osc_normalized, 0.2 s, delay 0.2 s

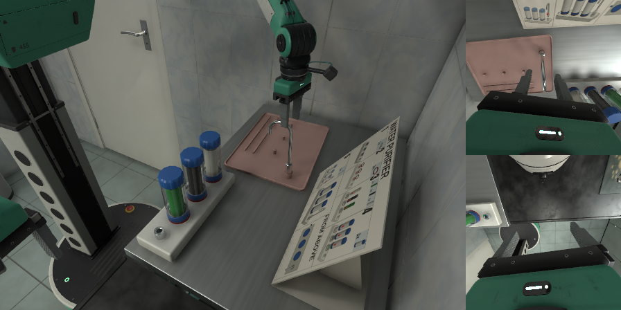R 465 -433 1065, 0 0 -100, 0 -100 0, 110. L 692 193 1020, 6 -2 -100, -33 -94 0, 48. Base. Camera 798 -483 1429, -30 72 -63, 93 38 -1

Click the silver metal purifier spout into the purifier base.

[0.000, 0.000, 0.000, 0.000, 0.000, 0.000, -1.00, 0.012, -0.002, -0.185, 0.006, -0.010, 0.040, 0.13, 0.000, 0.000, 0.000]
